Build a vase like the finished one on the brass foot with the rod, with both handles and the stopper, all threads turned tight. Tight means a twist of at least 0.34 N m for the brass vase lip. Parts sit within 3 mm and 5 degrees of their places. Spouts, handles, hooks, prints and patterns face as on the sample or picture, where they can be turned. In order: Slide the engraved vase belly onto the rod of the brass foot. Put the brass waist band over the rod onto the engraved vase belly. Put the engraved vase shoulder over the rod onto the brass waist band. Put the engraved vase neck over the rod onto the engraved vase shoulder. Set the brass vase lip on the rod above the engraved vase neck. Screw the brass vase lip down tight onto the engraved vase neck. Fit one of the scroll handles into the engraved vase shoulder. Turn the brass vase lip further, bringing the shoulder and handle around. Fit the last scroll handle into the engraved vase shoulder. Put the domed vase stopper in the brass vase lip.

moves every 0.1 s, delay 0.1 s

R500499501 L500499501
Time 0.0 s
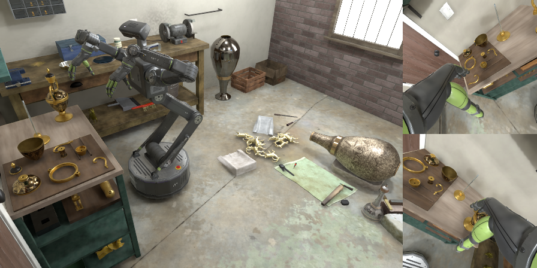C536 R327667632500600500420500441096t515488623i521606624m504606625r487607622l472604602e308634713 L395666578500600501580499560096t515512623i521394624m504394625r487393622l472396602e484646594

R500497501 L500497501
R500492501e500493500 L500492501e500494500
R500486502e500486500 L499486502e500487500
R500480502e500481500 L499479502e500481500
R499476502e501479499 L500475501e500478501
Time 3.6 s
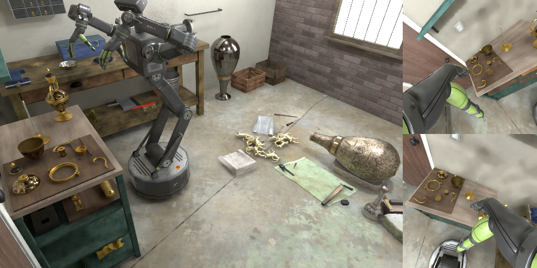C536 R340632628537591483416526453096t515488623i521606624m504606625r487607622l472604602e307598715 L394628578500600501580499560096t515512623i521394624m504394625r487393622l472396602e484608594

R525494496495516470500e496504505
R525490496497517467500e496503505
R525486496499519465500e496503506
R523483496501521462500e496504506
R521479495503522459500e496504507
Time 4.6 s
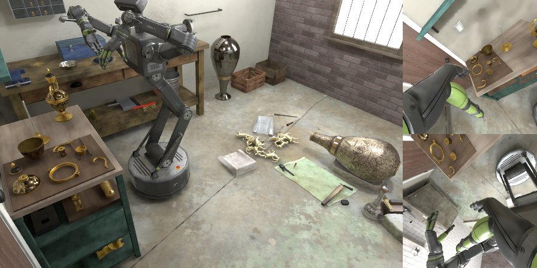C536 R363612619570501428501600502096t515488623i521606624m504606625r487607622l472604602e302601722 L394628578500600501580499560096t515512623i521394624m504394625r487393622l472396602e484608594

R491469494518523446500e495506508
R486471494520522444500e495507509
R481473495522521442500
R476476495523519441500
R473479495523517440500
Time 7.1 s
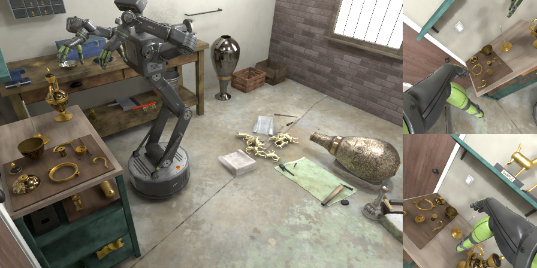C536 R327639614486595471443468424096t515488623i521606624m504606625r487607622l472604602e301614708 L394628578500600501580499560096t515512623i521394624m504394625r487393622l472396602e484608594

R498515526512513492500
R499512524510511493500
R500509521509509494500
R500507518508507496500
R501505514506506498500
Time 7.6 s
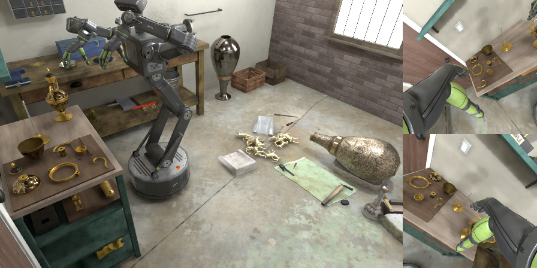C536 R327648627497600493424493436096t515488623i521606624m504606625r487607622l472604602e301614708 L394628578500600501580499560096t515512623i521394624m504394625r487393622l472396602e484608594

R501503510504504498500e500503497
R501501507503502499500
R500500504
R500499502500500500500
hold
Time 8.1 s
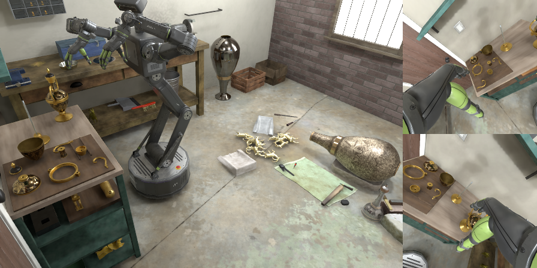C536 R327650632500600500420500440096t515488623i521606624m504606625r487607622l472604602e301615708 L394628578500600501580499560096t515512623i521394624m504394625r487393622l472396602e484608594

hold
hold
hold
R500498503
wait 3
B501501499
B504507494
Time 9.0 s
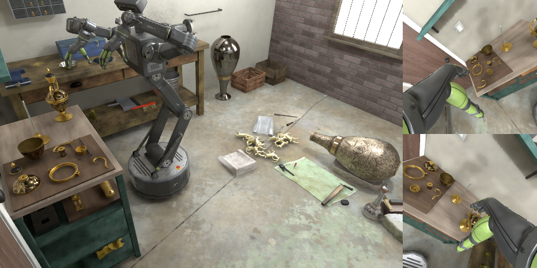C536 R327649632500600500420500440096t515488623i521606624m504606625r487607622l472604602e301615708 L394628578500600501580499560096t515512623i521394624m504394625r487393622l472396602e484608594

B509516486
B515527477
B521535470
B525542464
B528548459
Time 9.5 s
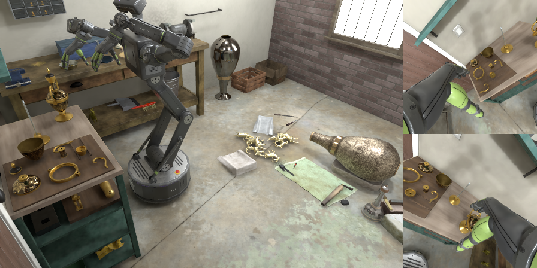C536 R324649625500600500415500447096t515488623i521606624m504606625r487607622l472604602e303615703 L387627566500600501585499553096t515512623i521394624m504394625r487393622l472396602e479608578

B531552455
B533554452
B534554451
B533554452
B531551455
